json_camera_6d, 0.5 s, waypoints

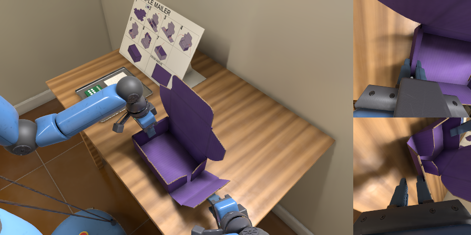R 101 237 707, -22 -6 97, -27 -95 -13, 23. L -95 48 896, 16 57 81, 59 60 -54, 13. Base. Camera 774, 0 -64 -77
{"right": {"position": [0.101, 0.237, 0.707], "rotation": [-0.937, 0.293, -0.192, -0.272, -0.954, -0.125], "gripper": 0.023}, "left": {"position": [-0.095, 0.048, 0.896], "rotation": [0.793, -0.561, 0.236, 0.587, 0.602, -0.542], "gripper": 0.013}, "base": [0.000, 0.000, 0.000]}

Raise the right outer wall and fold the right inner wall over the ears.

{"right": {"position": [0.061, 0.182, 0.742], "rotation": [-0.837, 0.495, -0.233, -0.463, -0.868, -0.179], "gripper": 0.066}, "left": {"position": [-0.093, 0.050, 0.896], "rotation": [0.796, -0.558, 0.233, 0.587, 0.622, -0.518], "gripper": 0.000}, "base": [0.000, 0.000, 0.000]}
